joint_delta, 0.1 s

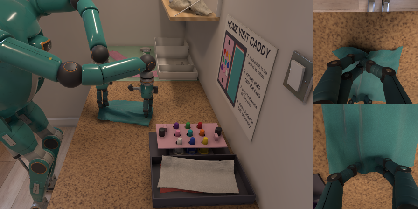R joints 80 32 -45 52 61 -91 -52, 629 -184 798, 0 0 -100, 14 99 0, 30, tips 0 -18 146, 12 29 146, -12 29 146. L joints 129 3 -120 68 -49 51 158, 439 -155 822, 1 -2 -100, 5 100 -2, 0, tips 0 -4 141, 12 -13 144, -12 6 143. Torso joints 444. Base. Camera 601 -1126 1411, 6 85 -52, 100 -6 3

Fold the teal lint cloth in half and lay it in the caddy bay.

R498499503499503504498494t500506499m500500500 L501501500500500500500500t500481486i500514494m500516489 B500500500
